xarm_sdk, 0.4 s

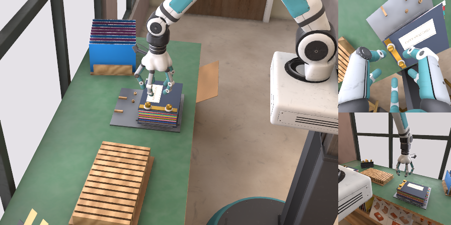R 559 -24 177, 0 0 -100, -99 -16 0, 71, tips 0 -44 146, 41 -13 146, 26 35 146, -25 35 146, -41 -13 146. Base. Camera 323 1270 1076, 11 -78 -61, -98 -18 6
arm.set_servo_cartesian([559.4, -23.9, 177.4, -180.0, 0.0, -80.8])
arm.set_gripper_position(381)
arm.move_thumb(0.0, -43.7, 146.4)
arm.move_index(41.4, -13.3, 146.2)
arm.move_middle(25.6, 35.0, 146.3)
arm.move_ring(-25.4, 34.9, 146.1)
arm.move_little(-41.1, -13.2, 146.5)
base.move(0.0, 0.0, 0.0)

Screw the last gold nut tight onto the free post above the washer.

arm.set_servo_cartesian([536.2, -25.8, 192.1, -180.2, 0.0, -80.8])
arm.set_gripper_position(397)
arm.move_thumb(0.0, -44.7, 146.4)
arm.move_index(43.1, -13.8, 146.1)
arm.move_middle(26.9, 36.5, 146.3)
arm.move_ring(-26.6, 36.3, 146.1)
arm.move_little(-43.1, -13.4, 146.4)
